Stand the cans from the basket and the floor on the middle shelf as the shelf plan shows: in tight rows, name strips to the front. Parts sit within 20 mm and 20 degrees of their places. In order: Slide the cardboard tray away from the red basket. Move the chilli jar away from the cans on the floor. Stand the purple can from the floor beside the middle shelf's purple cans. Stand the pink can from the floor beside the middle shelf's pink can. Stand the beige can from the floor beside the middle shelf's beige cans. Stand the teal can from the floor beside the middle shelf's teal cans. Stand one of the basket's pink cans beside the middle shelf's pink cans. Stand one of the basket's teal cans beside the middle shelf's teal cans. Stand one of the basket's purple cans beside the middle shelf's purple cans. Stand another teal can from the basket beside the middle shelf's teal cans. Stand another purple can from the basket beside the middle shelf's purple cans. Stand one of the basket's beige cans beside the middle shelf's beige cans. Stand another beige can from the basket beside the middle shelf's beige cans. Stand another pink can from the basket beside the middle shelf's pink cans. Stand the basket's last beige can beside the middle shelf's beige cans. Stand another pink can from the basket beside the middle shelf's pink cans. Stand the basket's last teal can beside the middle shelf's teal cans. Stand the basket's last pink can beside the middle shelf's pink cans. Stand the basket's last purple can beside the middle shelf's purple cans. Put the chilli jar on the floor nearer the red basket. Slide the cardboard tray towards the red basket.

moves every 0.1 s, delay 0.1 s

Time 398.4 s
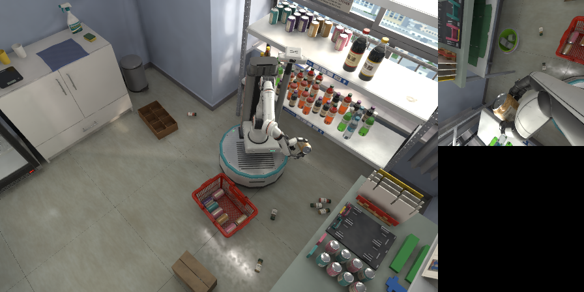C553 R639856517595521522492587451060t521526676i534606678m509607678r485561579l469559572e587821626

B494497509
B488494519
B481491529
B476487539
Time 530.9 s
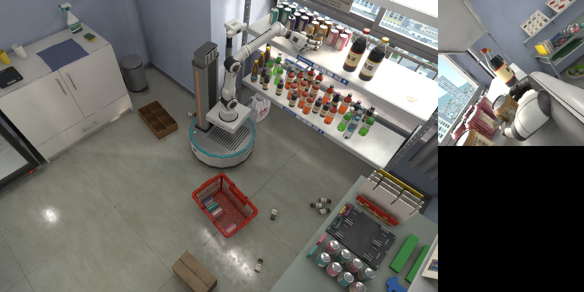C553 R680792708593526525526500403061t522526677i533608678m509608678r486557592l470556583e529821676

Rr500500496l501501496
Rt502531493i499483497m499483496r500500496l501501496
Rm500484496r500501496
Rr500501496l500501497
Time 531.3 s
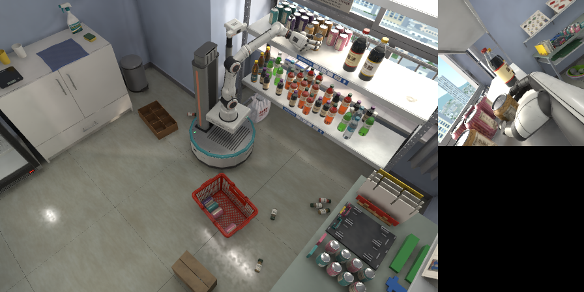C553 R680792708593526525526500403060t522526677i534607678m509607678r486557586l470557578e529821676

Ri498484497r499501496l500501497
hold
Rr499501497l500501497
hold
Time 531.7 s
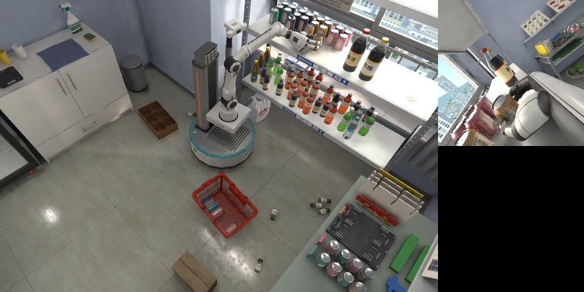C553 R680792708593526525526500403060t522526677i534607678m509607678r486558582l469558574e529821676

R500500498
Rr500502498l500501499
hold
hold
R500493500500498500500
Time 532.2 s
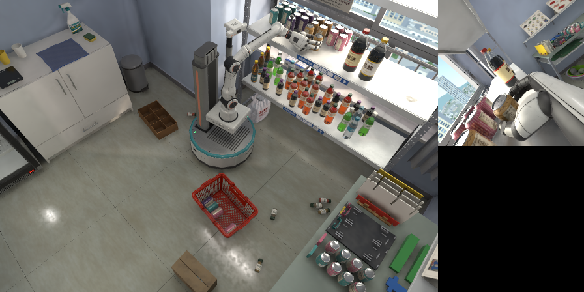C553 R680792707593526525526500403060t522526677i534607678m509607678r486560580l469559572e529821676

R500488500500495500500
R500489501500490500500
R500494502500486500500
R500496501500485499500r500502499
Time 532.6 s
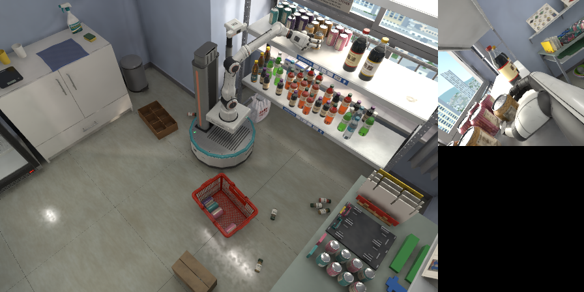C553 R681789709589527537539500408060t521526676i533607678m509607678r486560580l469560572e526821674

R499496501501486499500
R499497501501488499500
R499497501500489499500
R499498501500490500500
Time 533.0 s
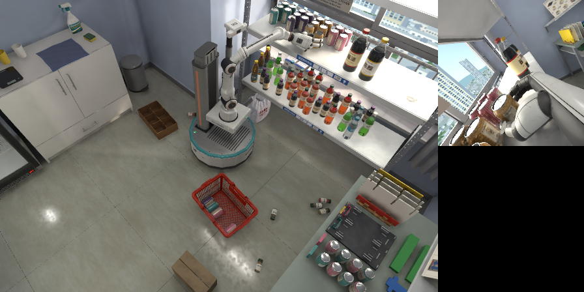C553 R681789711580526554556500417060t521526676i533607678m509607678r486561579l469560572e522821673

R499497500500491500500
R500497501500491500500
R500497501500491499500
R500498501501492499500
